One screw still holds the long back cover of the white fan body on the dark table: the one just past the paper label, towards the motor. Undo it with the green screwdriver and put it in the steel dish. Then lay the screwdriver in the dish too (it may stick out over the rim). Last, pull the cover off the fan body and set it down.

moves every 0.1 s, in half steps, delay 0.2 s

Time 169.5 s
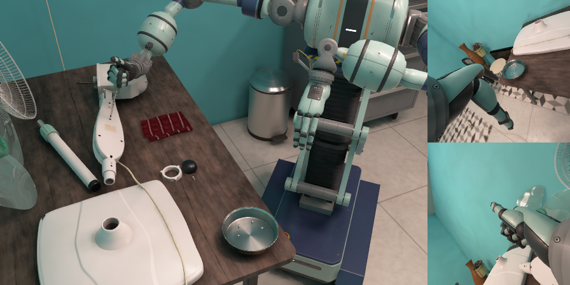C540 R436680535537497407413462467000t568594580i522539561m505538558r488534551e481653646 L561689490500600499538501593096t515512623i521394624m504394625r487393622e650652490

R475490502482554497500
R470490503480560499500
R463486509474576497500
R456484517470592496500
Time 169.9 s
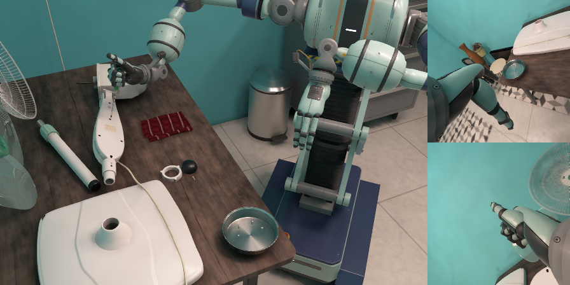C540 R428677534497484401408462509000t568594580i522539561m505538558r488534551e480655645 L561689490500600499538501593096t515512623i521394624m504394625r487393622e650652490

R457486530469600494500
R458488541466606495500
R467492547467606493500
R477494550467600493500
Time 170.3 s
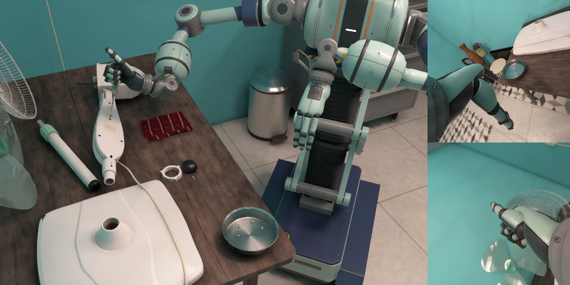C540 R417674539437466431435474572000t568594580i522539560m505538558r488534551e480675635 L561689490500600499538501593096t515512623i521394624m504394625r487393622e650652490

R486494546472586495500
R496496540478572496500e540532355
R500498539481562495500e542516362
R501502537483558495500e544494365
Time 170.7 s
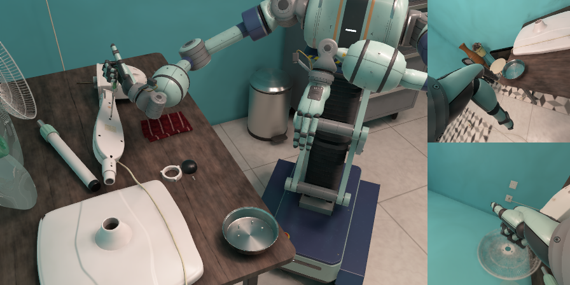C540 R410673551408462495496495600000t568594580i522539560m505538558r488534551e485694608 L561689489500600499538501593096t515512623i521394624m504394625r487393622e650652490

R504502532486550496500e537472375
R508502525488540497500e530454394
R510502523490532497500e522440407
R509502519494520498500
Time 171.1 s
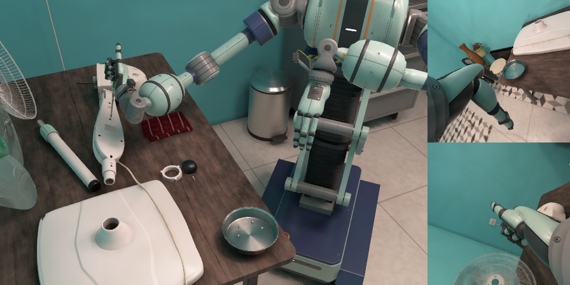C540 R410674559413467535535506593000t568594580i522539560m505538558r488534551e492695585 L561689489500600499538501593096t515512623i521394624m504394625r487393622e650652490

R507502512
R506504510
R506502510
hold
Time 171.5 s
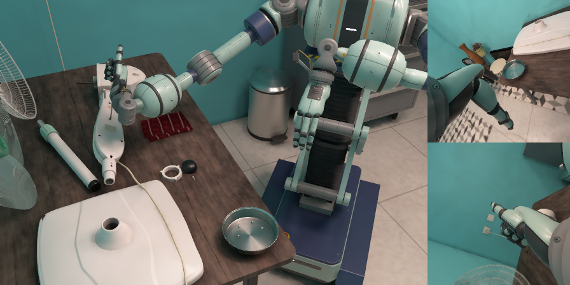C540 R410675561417469547546509588000t568594580i522539560m505538558r488534551e494688575 L561689490500600499538501593096t515512623i521394624m504394625r487393622e650652490

hold
hold
R508496510
hold
R508498508
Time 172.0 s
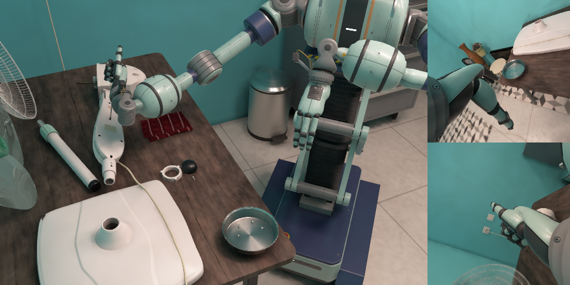C540 R410676561417469547546509588000t568594580i522539560m505538558r488534551e494688575 L561689490500600499538501593096t515512623i521394624m504394625r487393622e650652490

hold
R510498511
R510500511
R510500511
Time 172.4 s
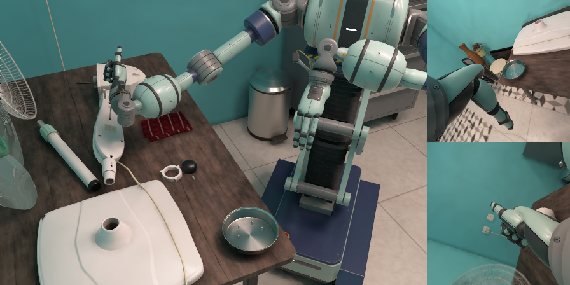C540 R410676560417469547546509588000t568594580i522539560m505538558r488534551e494687574 L561689489500600499538501593096t515512623i521394624m504394625r487393622e650652490

hold
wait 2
R509500513
R509502513
R512504511
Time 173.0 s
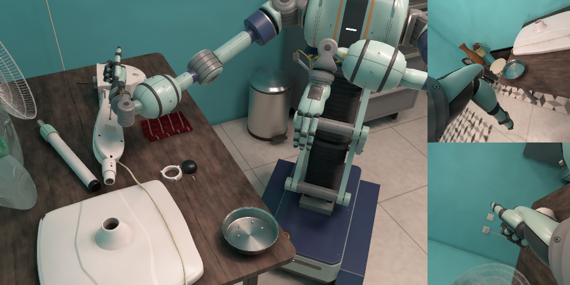C540 R409676560417469547546509588000t568594580i522539560m505538558r488534551e494686573 L561689490500600499538501593096t515512623i521394624m504394625r487393622e650652490

R512506511
R509506506502492501500
R508506502504484501500
R508508500505480503500
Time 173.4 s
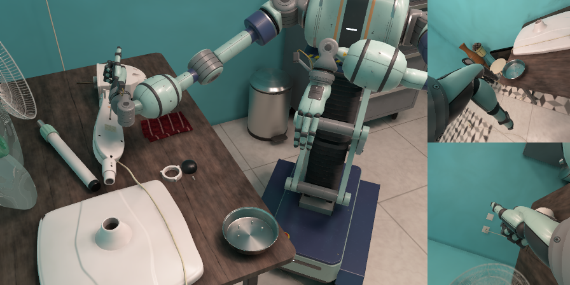C540 R409676560417470547546509588000t568594580i522539560m505538558r488534551e494686573 L562689490500600499538501593096t515512623i521394624m504394625r487393622e650652490

R506508493509472504500e513548520
R504506485514462504500e520560528
R504506478515454504500
R505506474517448505500
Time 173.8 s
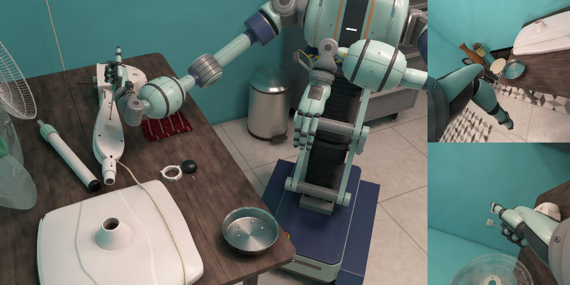C540 R409676558411467532531506595000t568594580i522539560m505538558r488534551e494697582 L562689490500600499538501593096t515512623i521394624m504394625r487393622e650652490

R509508473517444505500
R511510472517442505500
R513510473519442505500
R515512473519442505500e489498580
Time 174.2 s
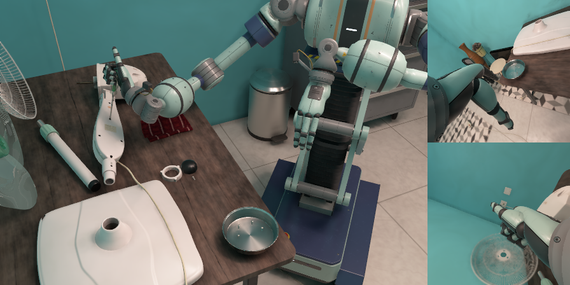C540 R410676551408462494495496600000t568594580i522539560m505538558r488534552e496708599 L562689490500600499538501593096t515512623i521394624m504394625r487393622e650652490

R517514474518442503500e485484581
R519514476518440503500
R520516478518440503500
R523516483516442500500
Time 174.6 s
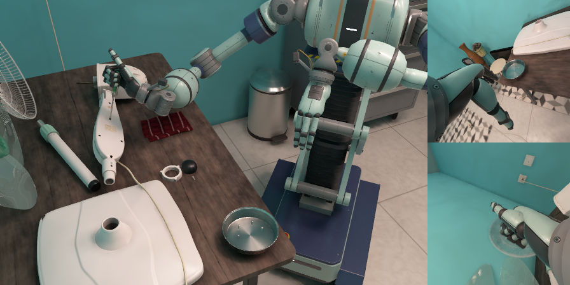C540 R413676543421462452456482588000t568594580i522539560m505538558r488535552e493708619 L562689490500600499538501593096t515512623i521394624m504394625r487393622e650652490

R524518486516442500500
R525518490516442500500e478432554
R526518496516442500500
R528518503516442500500
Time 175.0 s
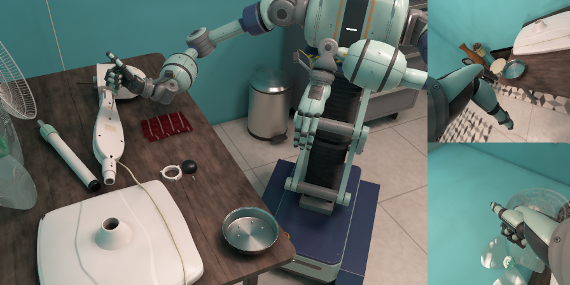C540 R419678537450470419425469558000t568594580i522539560m505538558r488535552e488696638 L562689490500600499538501593096t515512623i521394624m504394625r487393622e650652490

R529516510515444498500e490436524
R528514511513446497500e495456513
R529512514513448497500e495466505
R529512516513450497500e493468496
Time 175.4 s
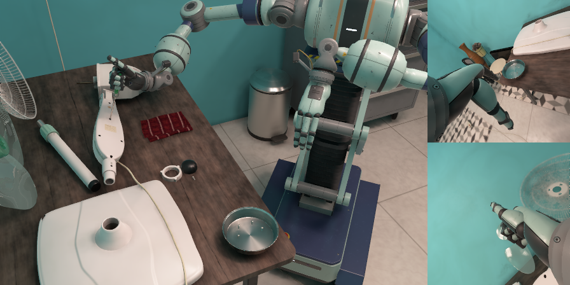C540 R427680534489482402410461518000t568594580i522539560m505538558r488535551e484675648 L562689490500600499538501593096t515512623i521394624m504394625r487393622e650652490

R528510520512450495500
R525510517510454494500
R521508514509462496500
R515506512505474495500
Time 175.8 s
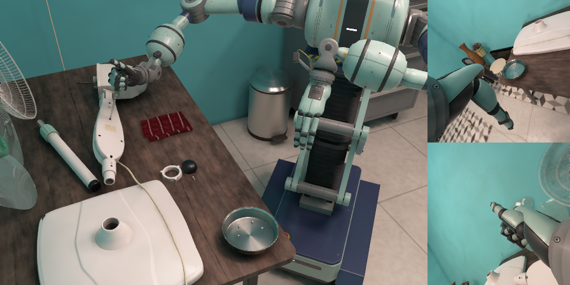C540 R433682534524495403411460480000t568594580i522539560m505538558r488535551e484670652 L562689490500600499538501593096t515512623i521394624m504394625r487393622e650652490

hold
R508502510499494496500
hold
hold
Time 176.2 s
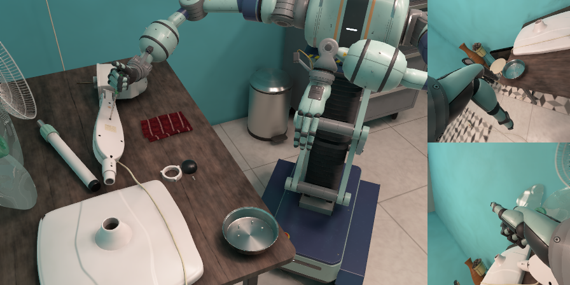C540 R436683535541501409416461462000t568594580i522539561m505538558r488535551e483667650 L562689490500600499538501593096t515512623i521394624m504394625r487393622e650652490

R508502510497494495500
R513504514501484496500
R518506517505472497500
R520506520507466498500
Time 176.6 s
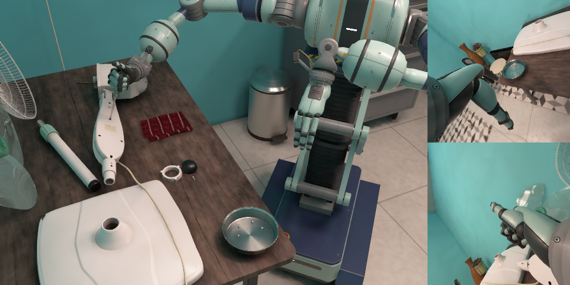C540 R436683535542501409416461461000t568594580i522539561m505538558r488535551e483666650 L562689490500600499538501593096t515512623i521394624m504394625r487393622e650652490

R519504522507466496500
R515502521503478495500
R510500517499488496500
hold
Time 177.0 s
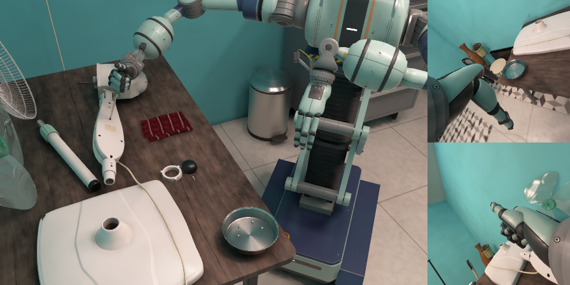C540 R440685537558508419426464443000t568594580i522539561m505538558r488534551e481662645 L562689490500600499538501593096t515512623i521394624m504394625r487393622e650652490

hold
R511502520501484496500
R515504522505472497500e480440420
R517504523507466498500e480438404
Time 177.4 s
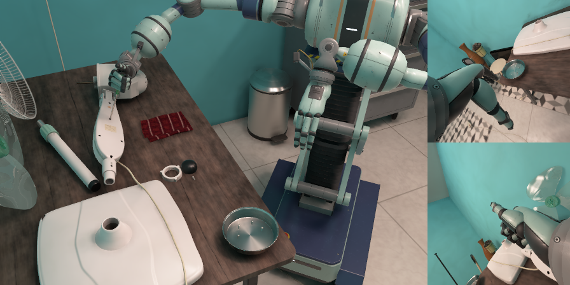C540 R440685537561508421428465440000t568594580i522539561m505538558r488534551e480660644 L562689490500600499538501593096t515512623i521394624m504394625r487393622e650652490

R515504521507468496500
R512502518505478495500
hold
hold
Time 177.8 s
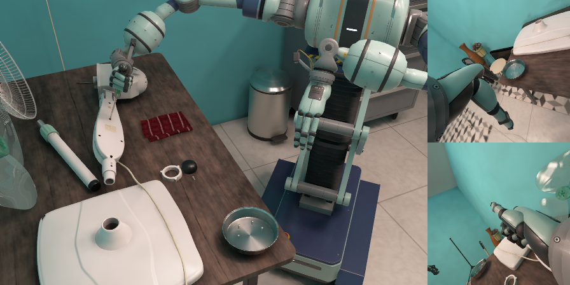C540 R443686540575514436442469425000t568594580i522539561m505538558r488534551e477652633 L562689490500600499538501593096t515512623i521394624m504394625r487393622e650652490

R504500509
hold
hold
R509502515503484497500
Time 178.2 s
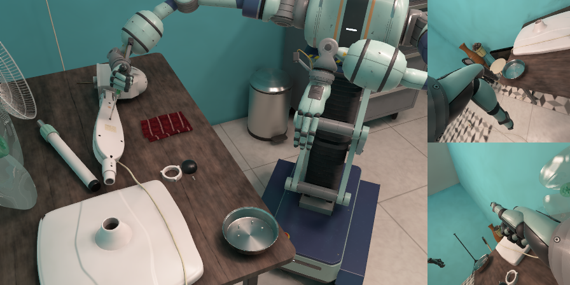C540 R443686541577515438444469423000t568594580i522539561m505538558r488534551e477651631 L562689490500600499538501593096t515512623i521394624m504394625r487393622e650652490

R511504520507472496500
R514508516507472496500e494490389
R511504513504480499500e500482376
R508498510502488501500e503490402
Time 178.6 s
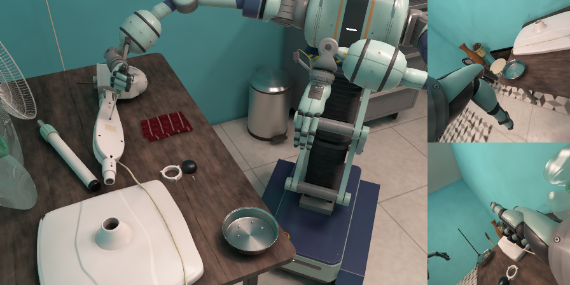C540 R444687542583517446452472417000t568594580i522539561m505538558r488534551e477650626 L562689490500600499538501593096t515512623i521394624m504394625r487393622e650652490

Re501510449
hold
hold
hold
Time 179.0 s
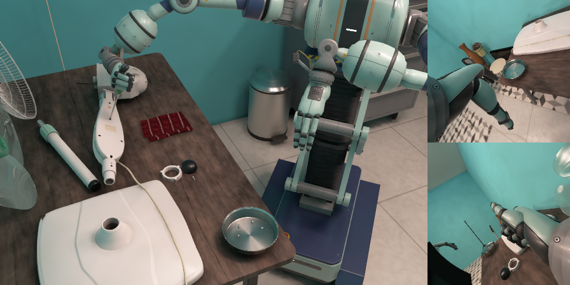C540 R445687544587519454460474412000t568594580i522539561m505538558r488534551e477644613 L561689489500600499538501593096t515512623i521394624m504394625r487393622e650652490

hold
R505496505500496500500
hold
hold
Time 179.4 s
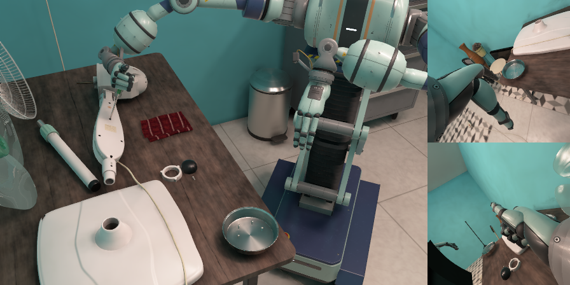C540 R445687544587519454460474412000t568594580i522539561m505538558r488534551e477645613 L561689489500600499538501593096t515512623i521394624m504394625r487393622e650652490

hold
hold
Re500518485
hold
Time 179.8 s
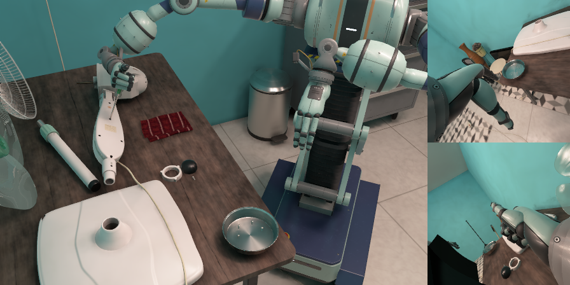C540 R445687545588519456461474412000t568594580i522539561m505538558r488534551e477645612 L561689490500600499538501593096t515512623i521394624m504394625r487393622e650652490

R505496505e497522495
Re498522499
R501490504501500496500
R499484502502500494500
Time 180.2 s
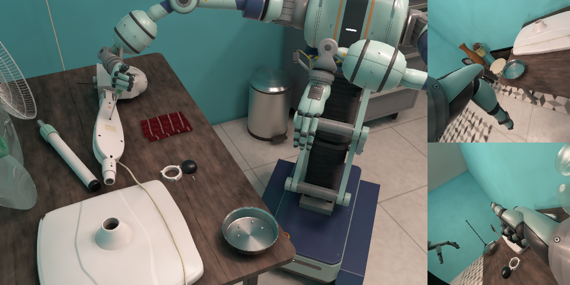C540 R445687545588519456461474412000t568594580i522539561m505538558r488534551e476646615 L561689489500600499538501593096t515512623i521394624m504394625r487393622e650652490

R504480501499502496500
R506480500496508499500
R502480494492526500500e504478518
R495482488486544498500e505470528
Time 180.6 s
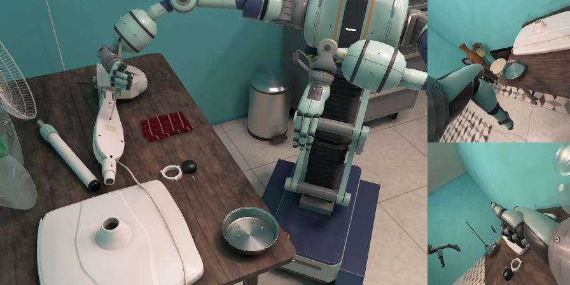C540 R445685544588516454459475412000t568594580i522539560m505538558r488534551e476646617 L561689489500600499538501593096t515512623i521394624m504394625r487393622e650652490

R487482486482556497500e506478541
R481484485480564497500e507492552
R479486484478568496500e505512551
R476486488478568496500e504530547
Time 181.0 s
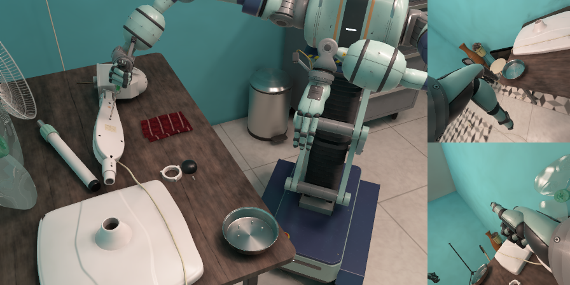C540 R441682539567508426432467434000t568594580i522539560m505538558r488534551e478640627 L561689490500600499538501593096t515512623i521394624m504394625r487393622e650652490

R475486491478570496500e502548540
R474484495478570496500
R475486502480566497500
R473486509480562497500
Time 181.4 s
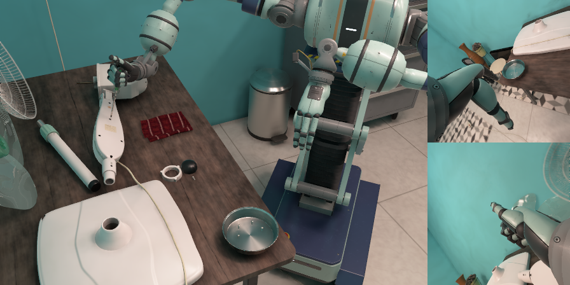C540 R433679535521492403409462483000t568594580i522539560m505538558r488534551e479642638 L561689490500600499538501593096t515512623i521394624m504394625r487393622e650652490

R469486517478564496500
R466488520476572496500
R463488523474582497500
R464484526470592496500
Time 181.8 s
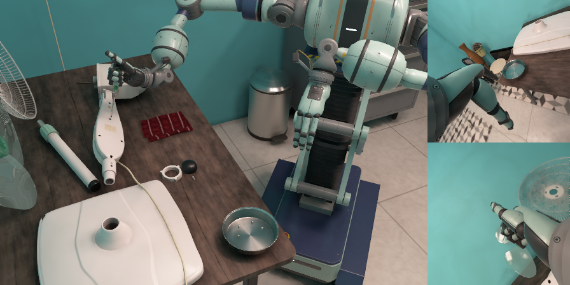C540 R424676535473477407412466534000t568594580i522539560m505538558r488534551e480662644 L561689489500600499538501593096t515512623i521394624m504394625r487393622e650652490

R469488533468598496500
R477492541469598494500e538586318
R484494545470592494500e533538318
R490496547474586495500e529504326
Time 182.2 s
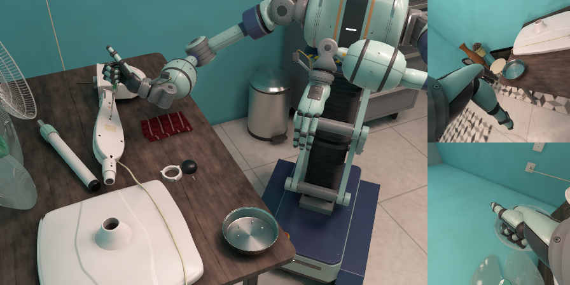C540 R413673544421462452455483588000t568594580i522539560m505538558r488534551e489701626 L561689489500600499538501593096t515512623i521394624m504394625r487393622e650652490

R499498545476576496500
R504498540480566497500e523458359
R506498533484550498500e523454382
R508502523490534497500e518456409
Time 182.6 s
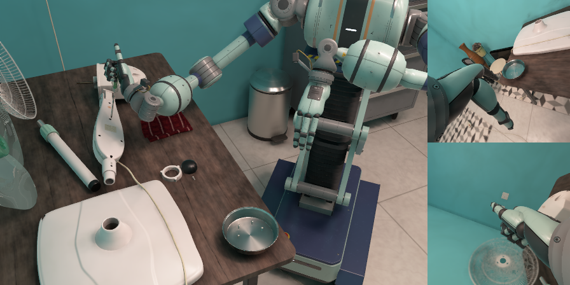C540 R411673555408462514514502599000t568594580i522539560m505538558r488534551e494704594 L561689489500600499538501593096t515512623i521394624m504394625r487393622e650652490

R506500516494518498500
hold
hold
hold
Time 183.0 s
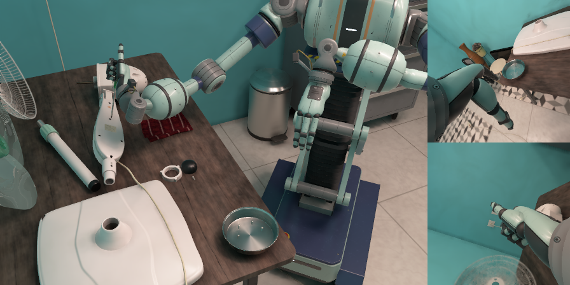C540 R411673559413465536535508593000t568594580i522539560m505538558r488534551e497699580 L561689489500600499538501593096t515512623i521394624m504394625r487393622e650652490

hold
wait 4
R503500505 L501496502
Re506472470 L501488502e498500499
R505500505e508464471 L501478504e498490499
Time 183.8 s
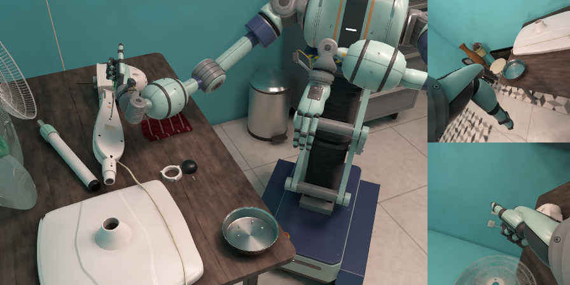C540 R411673559413465535535508593000t568594580i522539560m505538558r488534551e497698580 L561689489500600499538501593096t515512623i521394624m504394625r487393622e650652490

R506498508e510458471 L501472504e498480499
Re508458471 L501472504e498480499
R504498507e506458470 L501476502e498482499
Re506466470 L501484502
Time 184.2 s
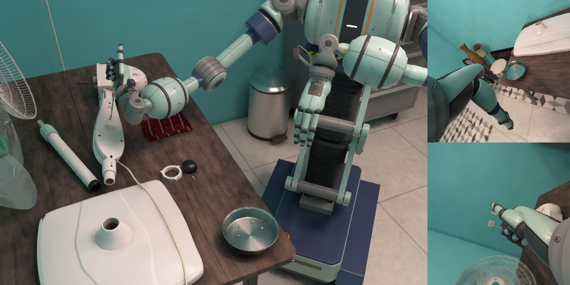C540 R411674559413465535535508593000t568594580i522539560m505538558r488534551e498695579 L561685490500600499538501593096t515512623i521394624m504394625r487393622e650648490

hold
R507498506
L501498504
hold
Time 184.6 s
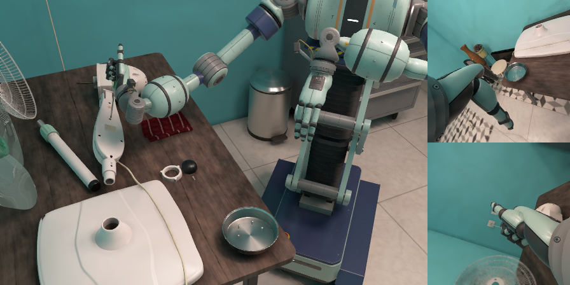C540 R411674559413465535535508593000t568594580i522539560m505538558r488534551e498692579 L561682489500600499538501593096t515512623i521394624m504394625r487393622e650644490

hold
R505498514496510499500
R506502518494518498500
R507504514496514499500
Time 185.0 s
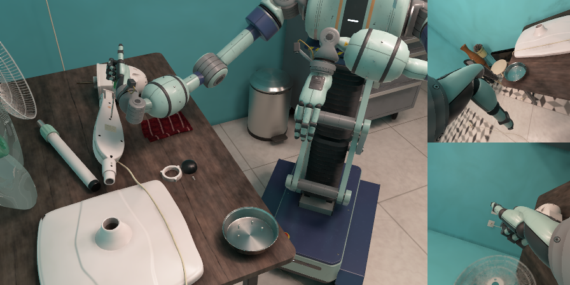C540 R411674559413465535535508593000t568594580i522539560m505538558r488534551e498692579 L561682490500600499538501593096t515512623i521394624m504394625r487393622e650645490

R506504510
hold
hold
hold
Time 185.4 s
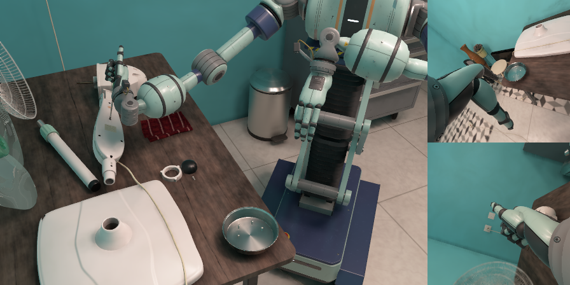C540 R411675560417467544543510590000t568594580i522539560m505538558r488534551e498686573 L561682489500600499538501593096t515512623i521394624m504394625r487393622e650644490

hold
hold
R510498511
hold
R510498511
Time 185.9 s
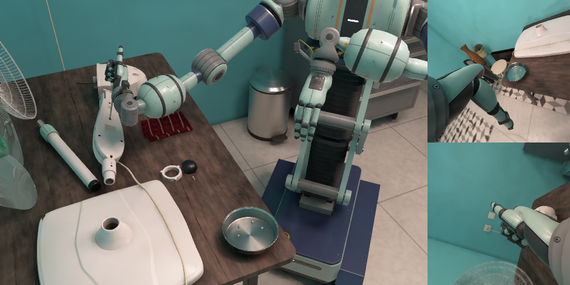C540 R411676560416467544543510590000t568594580i522539560m505538558r488534551e498686573 L561682490500600499538501593096t515512623i521394624m504394625r487393622e650644490

R510498511500502500500 L501498502
R510498511
R510498511
hold
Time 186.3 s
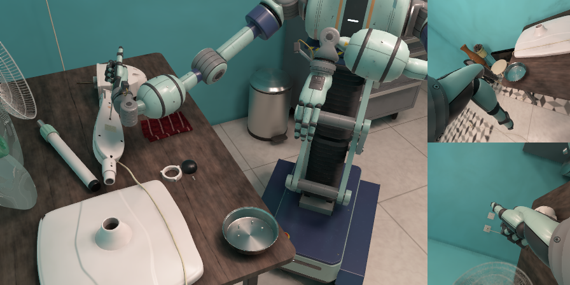C540 R410676560417467544544510589000t568594580i522539560m505538558r488534551e498685572 L561682490500600499538501593096t515512623i521394624m504394625r487393622e650644490

hold
hold
R510500511499500502500
R508502510499498502500
R508504508501494502500
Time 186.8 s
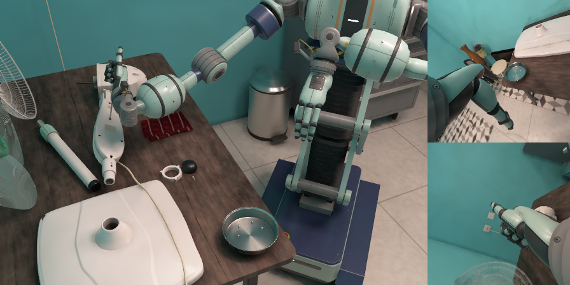C540 R410676560416467544544510589000t568594580i522539560m505538558r488534551e498684572 L561682490500600499538501593096t515512623i521394624m504394625r487393622e650644490

R507506506501488502500
R506508502503480505500
R505508495507474506500
R506508485511464505500
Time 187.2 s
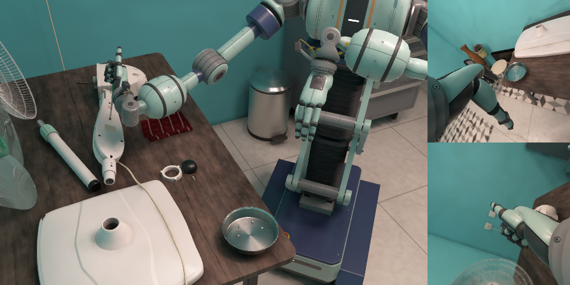C540 R410676559414467540539509592000t568594580i522539560m505538558r488534551e498687574 L562682490500600499538501593096t515512623i521394624m504394625r487393622e650644490

R504508478513454505500
R503508474515448504500e504544563
R505508472517446505500
R507510473517444505500
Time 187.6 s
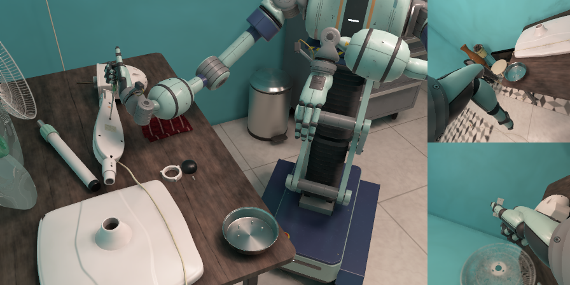C540 R410676555408463514514503599000t568594580i522539560m505538558r488534551e500701587 L562682490500600499538501593096t515512623i521394624m504394625r487393622e650645490

R511512472515444504500
R513514473515444504500
R515514475516444502500e485492573
R516516477516444502500e480480575
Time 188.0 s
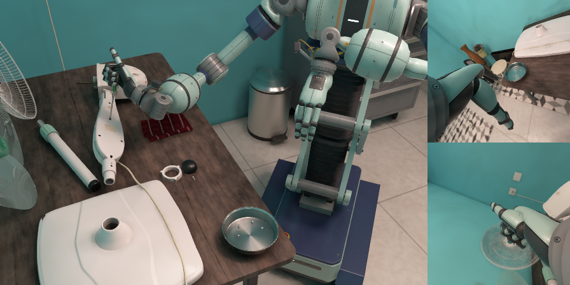C540 R411675546412461472474489596000t568594580i522539560m505538558r488535551e499707607 L562682490500600499538501593096t515512623i521394624m504394625r487393622e650645490

R520516480514444502500e480472569
R521518483515444500500
R522518485515444500500
R526520488515444500500
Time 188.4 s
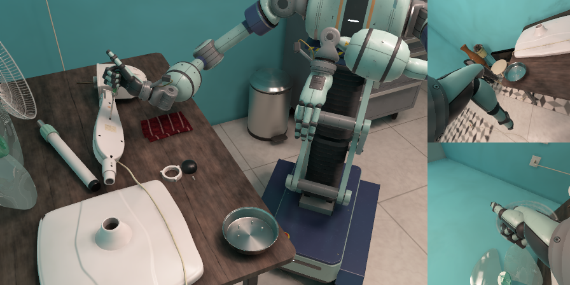C540 R416676539433466434439475575000t568594580i522539560m505538558r488535551e495703627 L562682490500600499538501593096t515512623i521394624m504394625r487393622e650645490

R527520493515444500500
R528520497513444499500e476434535
R528520503513442497500e475430524
R527518509515444498500e478430515
